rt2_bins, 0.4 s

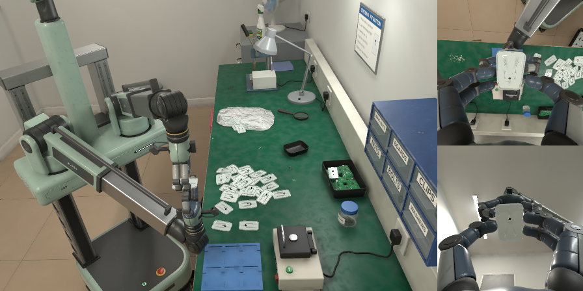R 651 9 1101, 0 0 100, -71 71 0, 38, tips 0 -28 130, 12 27 131, -12 27 131. L 650 9 1109, 0 0 -100, -71 71 0, 46, tips 0 32 130, 12 -31 131, -12 -31 131. Camera 1337 -422 1738, -65 53 -54, 67 73 -9

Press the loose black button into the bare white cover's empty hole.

0 128 128 128 128 128 128 208 128 129 127 128 126 127 128 126 127 127 138 134 128 128 138 161 128 128 128 128 128 128 128 128 128
